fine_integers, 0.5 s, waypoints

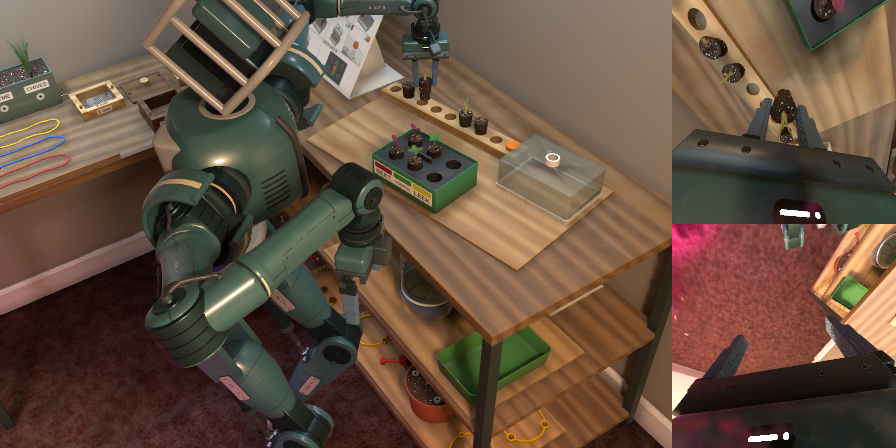R 344 -235 301, 0 0 -100, 0 100 0, 110. L 255 596 170, 0 1 -100, -97 -25 0, 34. Base. Camera 617 -1012 1191, -27 69 -67, 95 31 -7
34425,-23459,30063,5,-31412,9,11000,25496,59553,17033,-24837,19143,48,3371,0,0,0

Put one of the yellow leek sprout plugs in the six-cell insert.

34429,-23449,30052,5,-31415,-1,11000,31435,40834,18778,-24857,19187,-11,3251,-15,3,1
